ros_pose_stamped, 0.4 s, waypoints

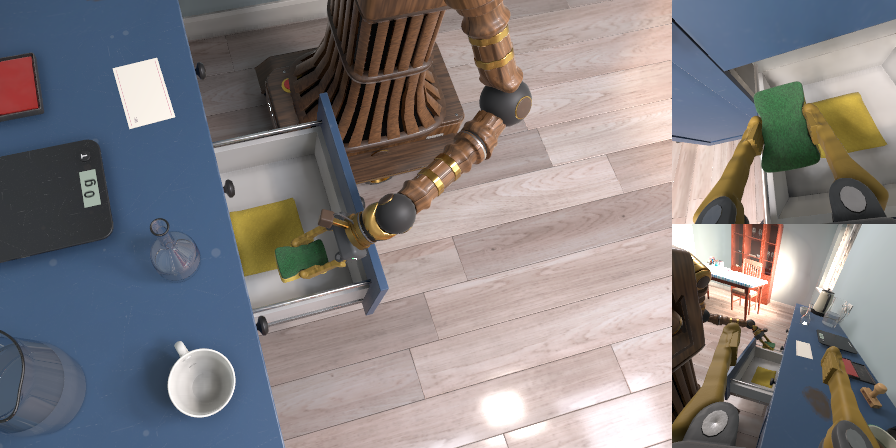R 448 -89 1027, -14 99 -7, 99 14 -1, 100. L 338 532 561, 78 0 -62, 0 -100 0, 47. Camera 465 864 1703, -17 -31 -93, -96 27 8
right_pose: {position: {x: 0.4481, y: -0.0891, z: 1.0273}, orientation: {x: -0.484, y: -0.549, z: -0.444, w: 0.518}}
right_gripper: {position: 0.1000}
left_pose: {position: {x: 0.3384, y: 0.5320, z: 0.5613}, orientation: {x: -0.901, y: 0.000, z: -0.434, w: 0.002}}
left_gripper: {position: 0.0471}

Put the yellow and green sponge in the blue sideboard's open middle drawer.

right_pose: {position: {x: 0.4482, y: -0.0890, z: 1.0273}, orientation: {x: -0.483, y: -0.549, z: -0.444, w: 0.518}}
left_pose: {position: {x: 0.3799, y: 0.5311, z: 0.4436}, orientation: {x: -0.944, y: 0.001, z: -0.330, w: 0.002}}
left_gripper: {position: 0.0457}
